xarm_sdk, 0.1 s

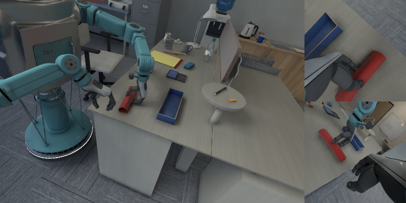R 517 -82 88, -1 0 -100, 85 53 -1, 30, tips 15 24 125, 21 70 126, 4 70 125. L 545 107 29, -66 -12 -75, -73 -13 67, 29, tips 16 -24 124, 21 -68 125, 4 -68 125. Base. Camera 879 -477 561, -26 74 -62, 88 45 16
right.set_servo_cartesian([517.3, -81.6, 88.1, -179.6, -0.2, 121.8])
right.set_gripper_position(269)
right.move_thumb(14.7, 24.3, 124.5)
right.move_index(20.8, 69.6, 125.6)
right.move_middle(3.9, 69.6, 125.4)
left.set_servo_cartesian([545.0, 106.7, 29.3, 138.2, 0.1, -79.8])
left.set_gripper_position(254)
left.move_thumb(15.8, -24.1, 124.2)
left.move_index(20.8, -67.9, 125.2)
left.move_middle(4.0, -67.6, 124.9)
base.move(0.0, 0.0, 0.0)

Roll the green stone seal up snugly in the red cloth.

right.set_servo_cartesian([517.5, -81.6, 88.2, -179.6, -0.2, 121.8])
right.set_gripper_position(271)
right.move_thumb(14.7, 24.4, 124.5)
right.move_index(21.0, 70.4, 125.2)
right.move_middle(4.0, 70.2, 125.7)
left.set_servo_cartesian([552.2, 108.7, 31.1, 148.1, 0.0, -79.8])
left.set_gripper_position(395)
left.move_thumb(14.7, -16.3, 124.3)
left.move_index(20.8, -77.2, 125.2)
left.move_middle(4.0, -76.2, 125.4)
base.move(0.1, 0.1, 0.0)
